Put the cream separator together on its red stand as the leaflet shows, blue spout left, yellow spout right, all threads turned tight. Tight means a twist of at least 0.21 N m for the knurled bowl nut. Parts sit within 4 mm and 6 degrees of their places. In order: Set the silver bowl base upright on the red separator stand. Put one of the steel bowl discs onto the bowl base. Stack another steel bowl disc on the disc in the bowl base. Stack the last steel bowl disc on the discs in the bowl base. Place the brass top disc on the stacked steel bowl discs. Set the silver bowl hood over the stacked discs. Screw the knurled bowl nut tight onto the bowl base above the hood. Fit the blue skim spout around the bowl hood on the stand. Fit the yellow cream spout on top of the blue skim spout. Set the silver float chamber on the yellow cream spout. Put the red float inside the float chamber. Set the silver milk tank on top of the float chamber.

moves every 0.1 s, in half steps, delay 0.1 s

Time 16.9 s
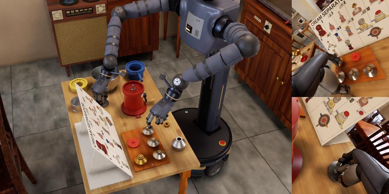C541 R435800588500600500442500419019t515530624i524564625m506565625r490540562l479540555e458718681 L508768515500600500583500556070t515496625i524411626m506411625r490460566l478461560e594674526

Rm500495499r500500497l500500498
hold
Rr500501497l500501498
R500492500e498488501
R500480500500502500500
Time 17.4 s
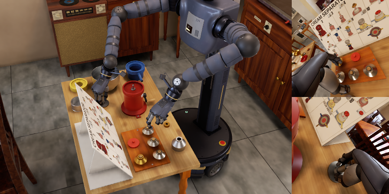C541 R435800588500600500442500419019t516530624i524564625m506565625r490540558l479540553e458718681 L508768515500600500583500556070t515496625i524411626m506411625r490460566l478461560e594674526

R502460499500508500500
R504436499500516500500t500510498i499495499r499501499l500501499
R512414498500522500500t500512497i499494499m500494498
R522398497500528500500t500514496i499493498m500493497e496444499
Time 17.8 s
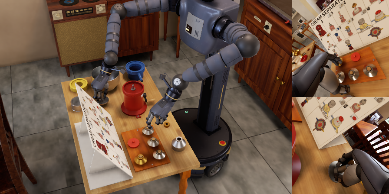C541 R435792588500600500437500422020t516530624i524564625m506565625r490541557l479541551e457714682 L507768515500600500583500556070t515496625i524411626m506411625r490460566l478461560e594674527

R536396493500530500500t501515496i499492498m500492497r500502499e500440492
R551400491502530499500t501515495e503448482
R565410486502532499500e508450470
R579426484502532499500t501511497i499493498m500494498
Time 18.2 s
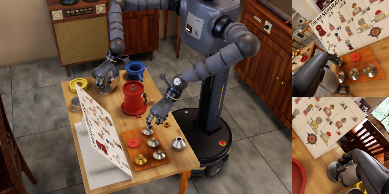C541 R443770587500600499421500438011t515535623i523561625m506562624r490543556l478542551e457702681 L508768515500600500583500556070t515496625i524411626m506411625r490460566l478461560e594674526

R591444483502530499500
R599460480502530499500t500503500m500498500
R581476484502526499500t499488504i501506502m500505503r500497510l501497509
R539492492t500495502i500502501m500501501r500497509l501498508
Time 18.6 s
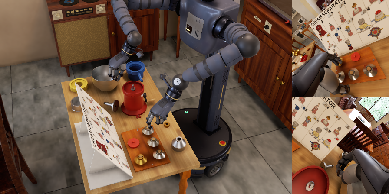C541 R462756583500600500409500459000t516545620i523555623m506556622r490543556l478542551e460694670 L508768515500600500583500556070t515496625i524411626m506411625r490460566l478461560e594674527

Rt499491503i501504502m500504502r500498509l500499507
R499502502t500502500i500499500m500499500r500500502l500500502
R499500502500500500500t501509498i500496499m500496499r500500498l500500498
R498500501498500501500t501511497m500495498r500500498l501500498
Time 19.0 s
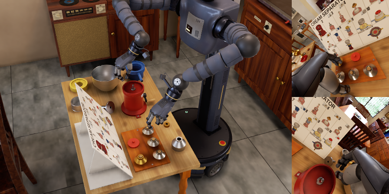C541 R467755582500600500407500464007t515537623i524559625m506559625r490540566l479539559e462694666 L508768515500600500583500556070t515496625i524411626m506411625r490460566l478461560e594674527

R494506500496496499500t500500499i500502500m500502500
R484518501493488496500t499484502i501512501m500512501r500500502l500500501
R467532502485480492500t499477503i500516501m500516502l500500502
R453544502480474489500m500513501r500500502
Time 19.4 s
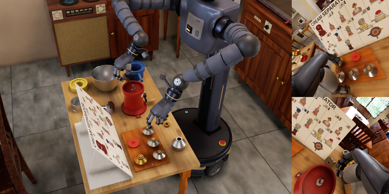C541 R465757582501600497408500460005t516540622i524560624m506560624r490540564l479539557e460695669 L508768515500600500583500556070t515496625i524411626m506411625r490460566l478461560e594674527

R442554501474468485500
R437562500471464482500l500500501e486556576
R435566501473462479500e492548563
R437562500476462478500t500499500
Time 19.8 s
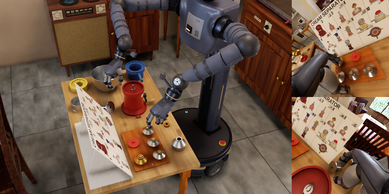C541 R454769581515597481420501440035t515522624i523572625m506572625r490540566l479539559e456706684 L508768515500600500583500556070t515496625i524411626m506411625r490460566l478461560e594674526

R443550499480470481500
R451540498483476484500
R455538497485478486500
R455540495485478484500e521590479
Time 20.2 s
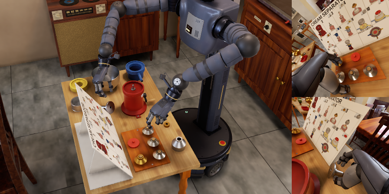C541 R443780581534590474437501422036t515521624i523572625m506573625r490540566l479539560e456716689 L508768515500600500583500556070t515496625i524411626m506411625r490460566l478461560e595674527

R455542497486476483500e528592456
R465536500490478486500
R479524498493486492500
R489512499497494497500
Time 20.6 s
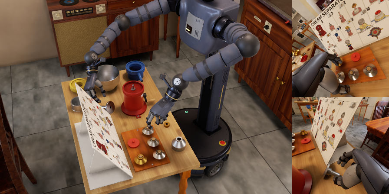C541 R434788580550582473451501413036t515521624i523572625m506573625r490540566l479539560e462733680 L507768515500600500583500556070t515496625i524411626m506411625r490460566l478461560e594674527

hold
R499498502500500500500
hold
R500500500
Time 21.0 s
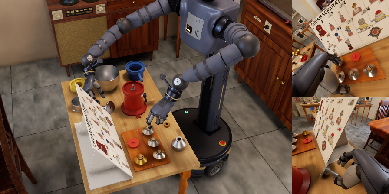C541 R433790580552581473454500411036t515521624i523572625m506573625r490540566l479539560e463734677 L508768515500600500583500556070t515496625i524411626m506411625r490460566l478461560e594674527

R503508497500498500500
R507518496501496502500
R511524495
R513526494500498500500
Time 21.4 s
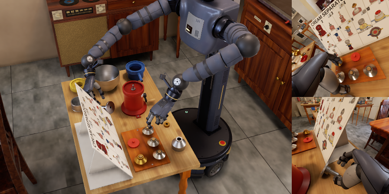C541 R433792579553581474455500411036t515521624i523572625m506573625r490540566l479539560e464735676 L508768515500600500583500556070t515496625i524411626m506411625r490460566l478461560e594674527

R514528491500498500500
R516526491
R517522493
R513518494
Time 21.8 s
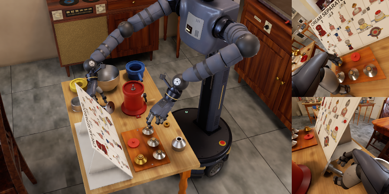C541 R436798578553581475456500410036t515521624i523572625m506573625r490540566l479539560e466738673 L508768515500600500583500556070t515496625i524411626m506411625r490460566l478461560e594674527

R508510498
hold
R500500500
hold
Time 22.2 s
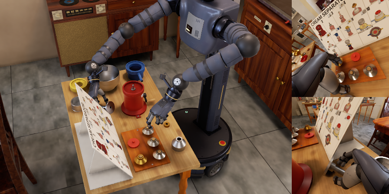C541 R438800577553581474456500410036t515521624i523572625m506573625r490540566l479539560e467740673 L508768515500600500583500556070t515496625i524411626m506411625r490460566l478461560e594674527

Rt500502500i500498500m500498500
Rt500511500i500490500m500490500
R499500498t500512500i500489500m500489500
Rt500511500i500489500m500488500
Rt500503499i500499499m500498499
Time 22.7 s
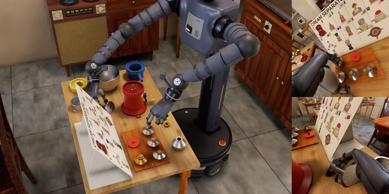C541 R438800577553581475456500410020t515529624i524565625m506565625r490540566l479539560e467740672 L508768515500600500583500556070t515496625i524411626m506411625r490460566l478461560e594674527

Rt501509497i499496499m500497498r500500498l500500498
Rt502519493i499493497m500494496r500500497l501500497
Rt502521492i499490497m499491496
Rt503521492i499489496m499489496r500500497l501501497
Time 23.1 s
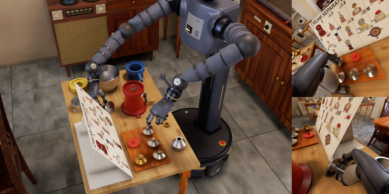C541 R438800577553581475456500410013t515533624i523562625m506562624r490540564l479539558e467740672 L508768515500600500583500556070t515496625i524411626m506411625r490460566l478461560e594674527

Rr500500497
R500498500l500500498
R499490502r500500497l500500498
R499480502
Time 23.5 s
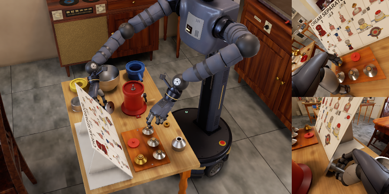C541 R438800577553581475456500410012t515534623i524561625m506561625r490540561l479540555e467740672 L508768515500600500583500556070t515496625i524411626m506411625r490460566l478461560e594674527

R497468505r500501497l500501498
R496460507
R494462508t502521492m500488495l500501498
R495470506i499494499m500487494r500501498e489480512
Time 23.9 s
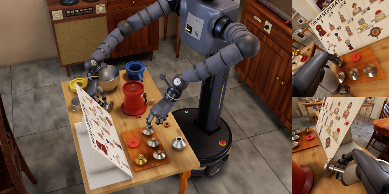C541 R438794578553581474456500410008t516536623i523557623m506561625r490541558l479541553e465737676 L508768515500600500583500556070t515496625i524411626m506411625r490460566l478461560e594674527

R499484502i499496499m500492496e492486507
Rt501510496m500497499r499501499l500501499e498498501
Rt499489505i501504502m500506504r500500504l500499503
Rt499494503i500503501m500504503r500499509l501498508
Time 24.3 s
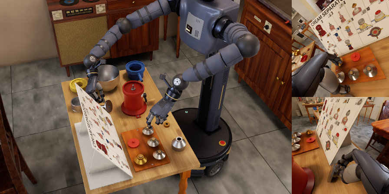C541 R437790578553581474456500410000t516547620i523555623m506552621r490542556l478541551e463735678 L508768515500600500583500556070t515496625i524411626m506411625r490460566l478461560e594674527

Rt500504499i499497499m500498500r500499506l501498506
R501500502t499495502i500500501m500502501r500499506l500499505
Rr500500502
Rr500500502
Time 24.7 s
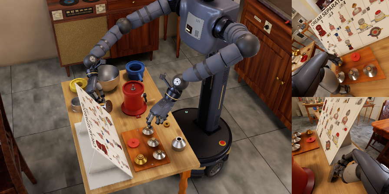C541 R437790578553581474456500410000t516543622i523555624m506554624r490540564l479539558e463735678 L508768515500600500583500556070t515496625i524411626m506411625r490460566l478461560e594674527

Rt500496501i501503501m500501500
Rt500488502i500515503m499493493
Rt500472503i498531503m499484476
Rt500459499i496535500m500486460
